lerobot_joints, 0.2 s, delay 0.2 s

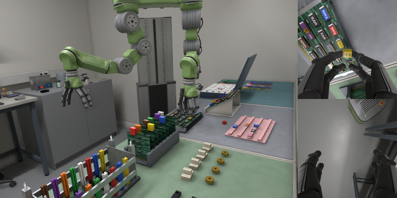R joints 65 -30 74 69 121 147 0, 228 -519 140, 0 0 -100, 57 82 0, 126, tips 18 -74 147, 18 74 147, -18 74 147, -18 -74 147. L joints -25 -8 30 90 123 148 -16, 407 32 75, -3 -4 -100, 95 31 -4, 18, tips 18 16 147, 18 -18 146, -18 -11 145, -18 12 145. Torso joints 820. Base. Camera 1348 -353 425, -95 19 -26, 21 98 -6
{"right_j1.pos": 65.3, "right_j2.pos": -30.3, "right_j3.pos": 73.7, "right_j4.pos": 68.5, "right_j5.pos": 120.8, "right_j6.pos": 146.7, "right_j7.pos": 0.4, "right_grip.pos": 100, "right_thumb_x.pos": 18.4, "right_thumb_y.pos": -73.8, "right_thumb_z.pos": 146.7, "right_index_x.pos": 18.4, "right_index_y.pos": 73.7, "right_index_z.pos": 146.7, "right_middle_x.pos": -18.4, "right_middle_y.pos": 73.7, "right_middle_z.pos": 146.7, "right_ring_x.pos": -18.4, "right_ring_y.pos": -73.7, "right_ring_z.pos": 146.7, "left_j1.pos": -24.9, "left_j2.pos": -8.4, "left_j3.pos": 30.4, "left_j4.pos": 90.0, "left_j5.pos": 122.7, "left_j6.pos": 148.0, "left_j7.pos": -16.2, "left_grip.pos": 15, "left_thumb_x.pos": 18.2, "left_thumb_y.pos": 16.5, "left_thumb_z.pos": 146.6, "left_index_x.pos": 18.4, "left_index_y.pos": -17.9, "left_index_z.pos": 146.2, "left_middle_x.pos": -18.4, "left_middle_y.pos": -10.9, "left_middle_z.pos": 144.9, "left_ring_x.pos": -18.4, "left_ring_y.pos": 11.8, "left_ring_z.pos": 145.0, "t1.pos": 819.9, "forward.pos": 0.0, "left.pos": 0.0, "turn_left.pos": 0.0}

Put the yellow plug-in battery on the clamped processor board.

{"right_j1.pos": 65.3, "right_j2.pos": -30.3, "right_j3.pos": 73.7, "right_j4.pos": 68.5, "right_j5.pos": 120.8, "right_j6.pos": 146.7, "right_j7.pos": 0.4, "right_grip.pos": 100, "right_thumb_x.pos": 18.4, "right_thumb_y.pos": -73.8, "right_thumb_z.pos": 146.7, "right_index_x.pos": 18.4, "right_index_y.pos": 73.6, "right_index_z.pos": 146.7, "right_middle_x.pos": -18.4, "right_middle_y.pos": 73.6, "right_middle_z.pos": 146.7, "right_ring_x.pos": -18.4, "right_ring_y.pos": -73.6, "right_ring_z.pos": 146.7, "left_j1.pos": -35.6, "left_j2.pos": -13.9, "left_j3.pos": 36.0, "left_j4.pos": 89.0, "left_j5.pos": 130.1, "left_j6.pos": 147.4, "left_j7.pos": -47.5, "left_grip.pos": 3, "left_thumb_x.pos": 18.2, "left_thumb_y.pos": 12.2, "left_thumb_z.pos": 145.5, "left_index_x.pos": 18.4, "left_index_y.pos": -12.6, "left_index_z.pos": 145.2, "left_middle_x.pos": -18.4, "left_middle_y.pos": -10.4, "left_middle_z.pos": 145.3, "left_ring_x.pos": -18.4, "left_ring_y.pos": 10.7, "left_ring_z.pos": 145.0, "t1.pos": 819.9, "forward.pos": 0.0, "left.pos": -0.1, "turn_left.pos": 0.0}
